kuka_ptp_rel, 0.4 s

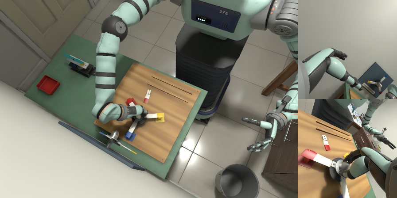R joints 107 33 -126 49 -38 95 30, 567 -121 56, 0 0 -100, -67 74 0, 21, tips 13 22 104, 20 55 105, 5 55 105. L joints -4 41 9 124 99 -13 42, 474 284 177, 48 -87 12, -86 -49 -12, 81, tips 13 10 103, 18 -89 104, 3 -89 105. Torso joints 195. Base. Camera 722 125 867, -27 -27 -92, -48 87 -11

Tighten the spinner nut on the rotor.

R: PTP_REL {A1 4.31, A2 12.84, A3 -0.18, A4 24.12, A5 15.89, A6 -39.69, A7 41.21}
R: GRIP(5.4)
R: SET_index({index_x 0.5, index_y -1.4, index_z -0.3})
R: SET_middle({middle_x 0.3, middle_y -1.2, middle_z -0.2})
L: PTP_REL {A1 0.05, A2 -0.10, A3 0.05, A4 -0.10, A5 0.22, A6 -0.14, A7 -0.17}
